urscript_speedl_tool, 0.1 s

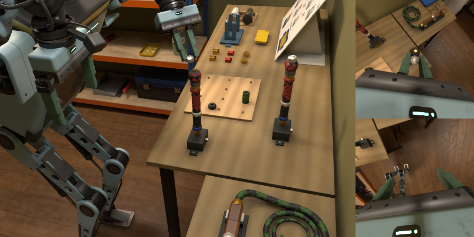R -217 373 545, 0 100 0, -29 0 -96, 110. L 0 451 838, 27 76 -59, -91 0 -41, 22. Base. Camera 741, -4 62 78, 100 7 0

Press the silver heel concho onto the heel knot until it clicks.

speedl(in_tool([0.000, 0.000, 0.000, 0.00, 0.00, 0.00]), a=5) # right
rq_move(0) # right
speedl(in_tool([0.000, 0.000, 0.000, 0.00, 0.00, 0.00]), a=5) # left
rq_move(255) # left
set_base([0.000, 0.000, 0.00])
